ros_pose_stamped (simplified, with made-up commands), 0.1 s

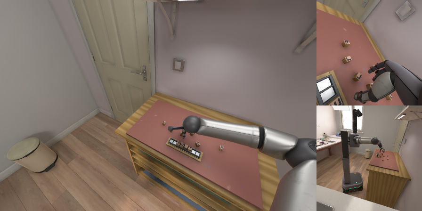R 519 -146 928, 0 0 -100, 97 -23 0, 39, tips 12 4 105, 13 74 105, 5 36 62, -9 34 55. Base. Head 0 40. Camera 136 -2 1442, 76 0 -64, 0 -100 0
pose: {position: {x: 0.5192, y: -0.1460, z: 0.9279}, orientation: {x: -0.785, y: -0.620, z: 0.001, w: 0.001}}
gripper: {position: 0.0388}
thumb: {thumb_x: 0.0123, thumb_y: 0.0041, thumb_z: 0.1046}
index: {index_x: 0.0128, index_y: 0.0744, index_z: 0.1053}
middle: {middle_x: 0.0054, middle_y: 0.0364, middle_z: 0.0622}
ring: {ring_x: -0.0085, ring_y: 0.0343, ring_z: 0.0553}
base: {forward: 0.0000, left: 0.0000, turn_left: 0.000}
head: {pan: 0.000, tilt: 0.699}

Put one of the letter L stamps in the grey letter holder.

pose: {position: {x: 0.5410, y: -0.1410, z: 0.9220}, orientation: {x: -0.761, y: -0.649, z: 0.000, w: 0.000}}
gripper: {position: 0.0382}
thumb: {thumb_x: 0.0124, thumb_y: 0.0039, thumb_z: 0.1046}
index: {index_x: 0.0128, index_y: 0.0746, index_z: 0.1053}
middle: {middle_x: 0.0054, middle_y: 0.0364, middle_z: 0.0623}
ring: {ring_x: -0.0085, ring_y: 0.0343, ring_z: 0.0549}
head: {pan: 0.001, tilt: 0.700}
